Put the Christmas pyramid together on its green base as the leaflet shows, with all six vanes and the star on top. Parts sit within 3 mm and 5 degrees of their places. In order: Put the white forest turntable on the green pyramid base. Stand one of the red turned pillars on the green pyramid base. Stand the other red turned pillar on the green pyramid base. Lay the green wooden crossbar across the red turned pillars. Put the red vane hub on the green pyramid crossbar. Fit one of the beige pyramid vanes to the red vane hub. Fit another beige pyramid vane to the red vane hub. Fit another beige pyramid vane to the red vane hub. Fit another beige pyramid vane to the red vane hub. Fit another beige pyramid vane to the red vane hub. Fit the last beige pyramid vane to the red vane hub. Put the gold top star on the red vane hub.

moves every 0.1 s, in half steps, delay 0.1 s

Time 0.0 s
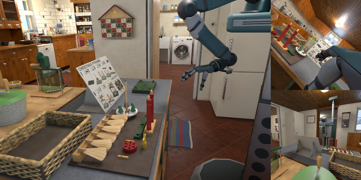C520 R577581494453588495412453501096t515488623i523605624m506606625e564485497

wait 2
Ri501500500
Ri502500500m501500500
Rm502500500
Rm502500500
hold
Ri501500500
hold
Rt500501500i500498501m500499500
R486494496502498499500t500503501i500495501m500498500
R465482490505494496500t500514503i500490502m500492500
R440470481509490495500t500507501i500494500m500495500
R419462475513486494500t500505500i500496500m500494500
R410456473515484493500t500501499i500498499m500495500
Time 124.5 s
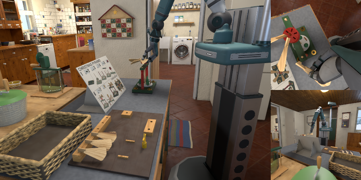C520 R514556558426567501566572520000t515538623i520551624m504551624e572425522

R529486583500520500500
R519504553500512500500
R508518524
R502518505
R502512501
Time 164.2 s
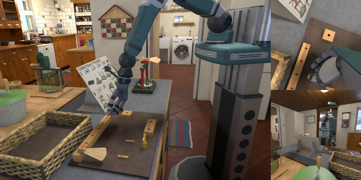C520 R469594438449566445533574558016t515531625i521562626m504562625e535465468

R479528397501478503500
R479528397501480503500
R478524398499482502500
R480518404499486502500
R483510419
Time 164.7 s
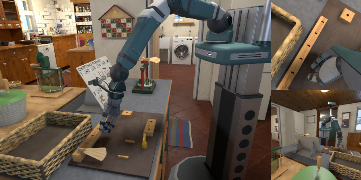C520 R463601411460566437521574564016t515531625i521562626m504562625e534482456

R490504438
R494500462498500499500
R497500479
hold
hold
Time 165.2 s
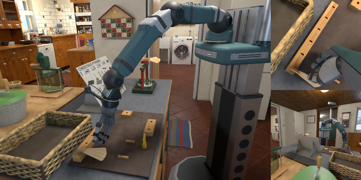C520 R460602397462566435519574564016t515531625i521562626m504562625e536493451

hold
R496504494
R492512485t500502500i500499500
R488520479t500501500m500499501
R487522476499500502500t500501500m500501501
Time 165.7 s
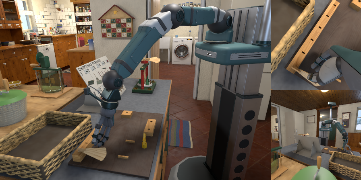C520 R460603395462566435519575564016t515532625i521562626m504562625e536496450

R488518479t500501500i500499500m500498500
R492514485
R495508493500500500500
hold
R500500500
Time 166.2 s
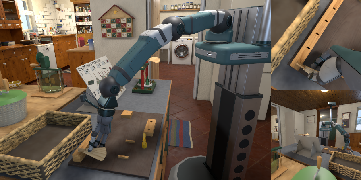C520 R457608390462565434518575564012t515533625i521561626m504561625e537507449

Rt500506500i500494500m500495500
hold
Rt500506500i500494500m500495500
Rt500506500i500494500m500495500
Rt500503500m500495500
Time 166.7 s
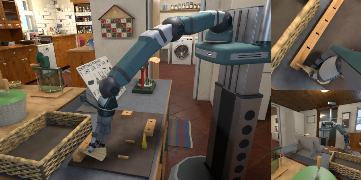C520 R457608390462565434518575564002t515539625i521555626m504556625e537507449

R500494500t500505498i499496498m500499499
R500490500t501512495i499493496m500498498
R500484500t502519492i499490495m500497497
R500482500m500495497
R499480502i499489495m500494497
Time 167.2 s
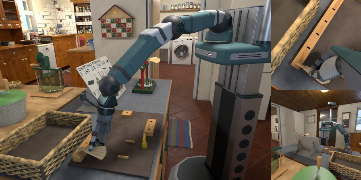C520 R457606390462565434518575564000t515541624i521553625m504555625e537505449

R499482502
R500486500
R500490500
hold
hold
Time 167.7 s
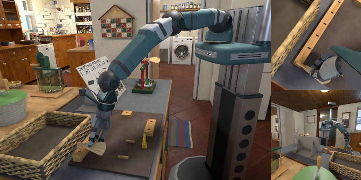C520 R457602390462565434518575564000t515541624i521553625m504555625e537501449

hold
R506492525500504500500
R513482553500508500500
R519472580500510500500
R525468596500514500500
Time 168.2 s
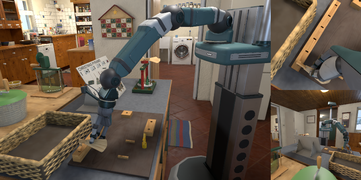C520 R458600395460565435520575563000t515541624i521553625m504555625e536493451

R526466603501516498500
R526466603501516498500
R526468603501518498500
R525468605501518498500
R523466604501518498500
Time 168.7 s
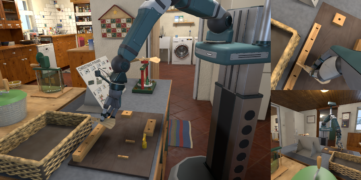C520 R465592421452564441529576559000t515541624i521553625m504555625e536470461

R523466604501520498500
R525468605499520497500
R525468605501520498500
R523466604501522498500
R523466604499522497500
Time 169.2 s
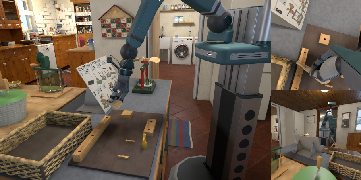C520 R471583448443565450539575553000t515541624i521553625m504555625e538454474

R523466604500524500500
R523468604500524500500
R523468604499524497500
R525466605499526497500
R525466605498526499500
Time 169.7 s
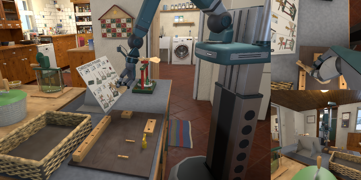C520 R477574475434565462550575543000t515541624i521553625m504555625e544443488

R525468605500526500500
R523468604500526500500
R522468606499528497500
R524466607499530497500
R525466605500530500500
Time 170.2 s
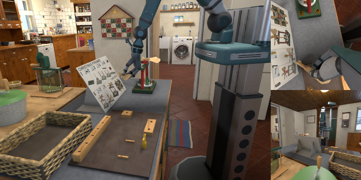C520 R483566500428565477558576531000t515541624i521553625m504555625e552434501

R525466605500528500500
R522466606500528500500
R522468606500530500500
R524468607498530499500
R525466605498530499500
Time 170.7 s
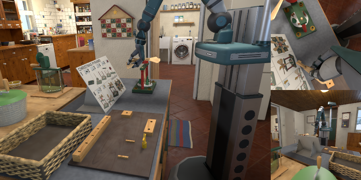C520 R490557529424565497564575513000t515541624i521553625m504555625e561429511

R525466605500528500500
R522466606500528500500
R522472602500528500500
R517494577500520500500
R511518547500512500500
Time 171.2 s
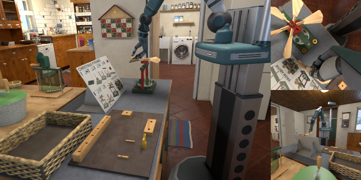C520 R496548556426565516566575495000t515541624i521553625m504555625e567426519

R505528522
R502524510
R501516503
R502510501
R498504504500502500500
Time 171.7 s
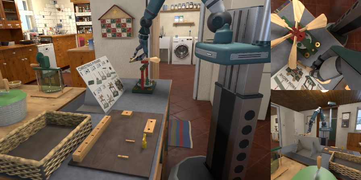C520 R497553563427566520565575492000t515541624i521553625m504555625e565429523

R495502511
R490500515500502500500
R489500519500502500500
R486498520
R488500521500502500500
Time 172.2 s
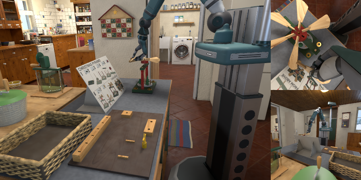C520 R496554566427565521565575491000t515541624i521553625m504555625e563431524

R490500515
R495500511500502500500
R497498507
hold
hold
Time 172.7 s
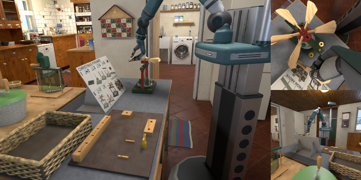C520 R494554569428566522565575490000t515541624i521553625m504555625e562432526

hold
R501488498
R501474494
R502468492
R501470494
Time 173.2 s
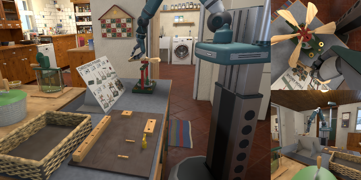C520 R494551569428566522565575490000t515541624i521553625m504555625e563431525

R500478496
R499486497t501516494m501493497
hold
R500498500
hold
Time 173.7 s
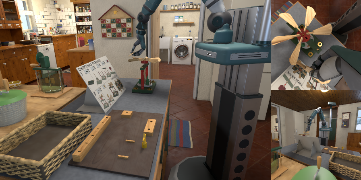C520 R494546568428566522565575490000t515541624i521553625m505554625e566429523

hold
R519504507499508502500
R540508515499516502500
R560512522497522501500
R572516526497526501500
R564522524497524501500
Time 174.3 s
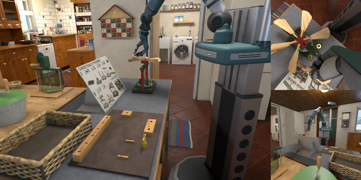C520 R501548571430565528563576483000t515541624i521553625m505554625e569427524

R549528519497518501500
R526528510498510499500
R509524504
R502516501
R502508501
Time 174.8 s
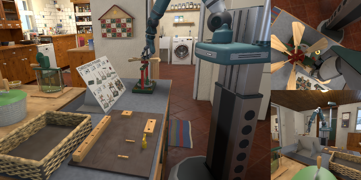C520 R511554574434565536560576474000t515541624i521553625m505554625e570428527

R502504501
hold
hold
hold
R500500500
R499504502
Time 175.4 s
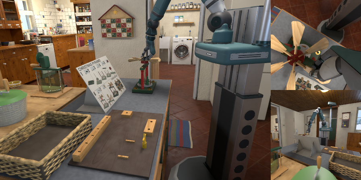C520 R512555575434565536560575474000t515541624i521553625m505554625e569429528

R497508501
R498512499t502516494
R501512498
R501512498
R500512500
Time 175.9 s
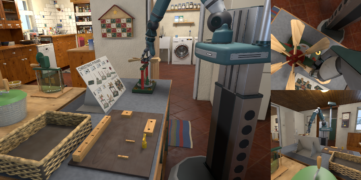C520 R511558575434565536560575474000t515541624i521553625m505554625e568430529

R500512500
R500512500
R500510500
R500506500
hold
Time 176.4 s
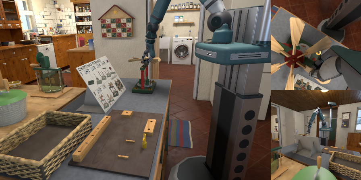C520 R511561575434565536560575474000t515541624i521553625m505554625e566431530

hold
Ri499490496
R503502499t501508497i500495498m500497498
R503504499t500499500i500501500m500501500
R503504499t500498500i500502500m500502500
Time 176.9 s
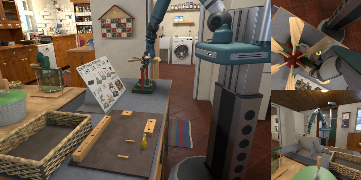C520 R512561575434565536560575474000t515541624i521553625m505555625e566431530

Rt500496500i500504500m500504500
Rt500489500i500511500m500509500
Rt500489500i500510500m500509500
Rt500493500i500507500m499506500
Ri500502500
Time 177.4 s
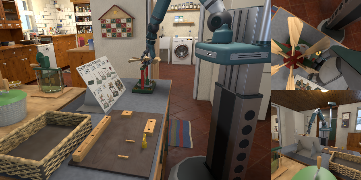C520 R512562574434565536560575474019t515530624i521564625m505564625e566432530

hold
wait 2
R512490494
R523480484502498501500
R527476466504490502500
R524478449505480503500t500499500i500501500m500501500
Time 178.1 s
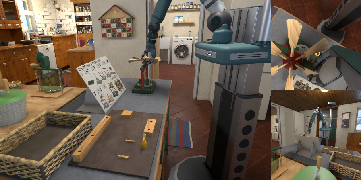C520 R514560573433565536560576474021t515529624i521565625m504565625e568430529

R511488439507470503500
R502496432510464503500t500498500i500502500m500502500
R497500432510462503500
R494502433511462505500t500498500i500502500
R494502433511462505500m500501500
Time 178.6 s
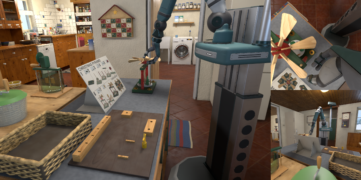C520 R517557557424561522562578496025t515527624i521567625m504567625e573424521

R494502433511462505500m500501500
R492504434511462505500t500499500
R486506436511464505500i500501500m500501500
R477508440511464505500t500499500
R469510443512462503500t500499500m500501500
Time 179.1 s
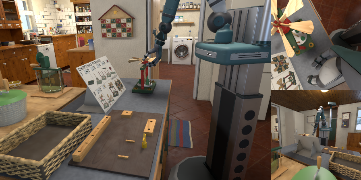C520 R515557540417556501555580524027t515526624i521568625m504568625e572424515

R465512443512462503500
R469514441511462505500
R472514438511464505500
R475516437511464505500
R476518435512462508500
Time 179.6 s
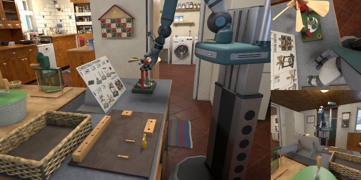C520 R507561525419554479539578548029t515525624i521569625m504569625e565426512

R481522433512462508500
R485522433513464506500
R488522432513464506500
R492522429512464508500
R496522429512464508500
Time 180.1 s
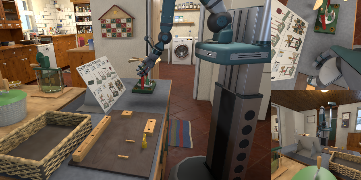C520 R503566508426553459516573566029t515525624i521569625m504569625e555432506

R501522429512464508500
R502522430512464508500
R505522429512462508500
R509522431513464511500
R512522433513464511500
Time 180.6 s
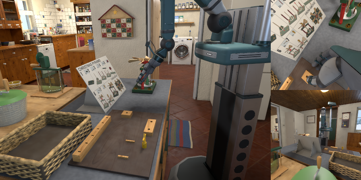C520 R503572490439554442487565575029t515525624i521569625m504569625e547438498

R517522433513464511500
R519522433513464511500
R520522434513464511500
R516522434512464512500
R510524434512466512500
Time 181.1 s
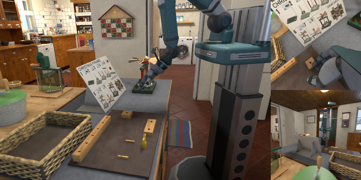C520 R508578473455557431457554572029t515525624i521569625m504569625e540447487

R503524433512466512500
R498524430512466512500
R494522429511466514500
R492522428513466515500
R493524426513466515500
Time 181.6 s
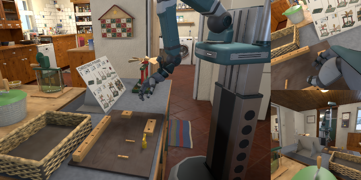C520 R509584456471560426431540560029t515525624i521569625m504569625e537456475

R495524427513466515500
R495524427512466517500
R493524426512468517500
R494526424512468517500
R495526422513468519500
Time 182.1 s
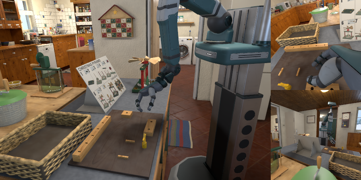C520 R507591437484566427411522539029t515525624i521569625m504569625e537464463

R495526422512468521500
R494524424511470519500
R496520434510474516500
R497516445508480515500
R499510466504486511500
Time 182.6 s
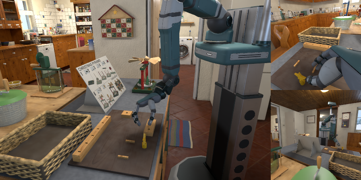C520 R506598418492572431401504515029t515525624i521569625m504569625e540473453

R500506482502494505500
R499502493
hold
R501500498500500500500
hold
hold
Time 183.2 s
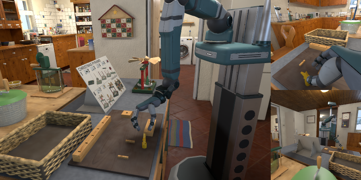C520 R506599412493573432400498508029t515525624i521569625m504569625e540475450

R501508494
R500516487498498499500m500499500
R499522479
R499524479498498499500t501501500m501500500
R498522481t501505499i500498499m500499499
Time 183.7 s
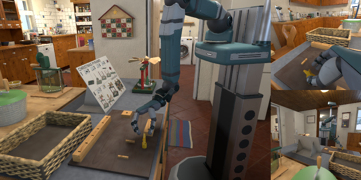C520 R505603409494573431400499507029t515525624i521569625m504568625e540478449

R499518484499500497500t501500500i500501500m501500500
R500510491t500504499i500498500m500498500
R501504498500500500500t500508498i499495499m500497499
R500500500t501512497i499492498m500496499
Rt500500501i500498500m500496500
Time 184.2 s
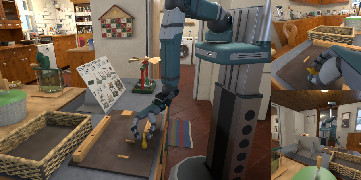C520 R505606407495572431400500507019t515532623i521565624m504566624e541482447

Rt500498502i500500501m500497501
Rt499497502i500500502m500497501
Rt500501501i500498501m500496501
Rt500504500i500496500m500495500
Rt500504500i500494500m500495500
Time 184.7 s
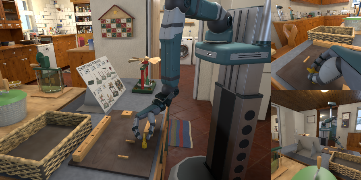C520 R505606406495572431400500506014t515533624i521562626m504561626e541482447

Rt500504500m500495500
Rt500504500i500495500m500495500
Rt500504500i500494500m500495500
Rt500499500i500494500m500499500
Rt500503499i500497499m500499499
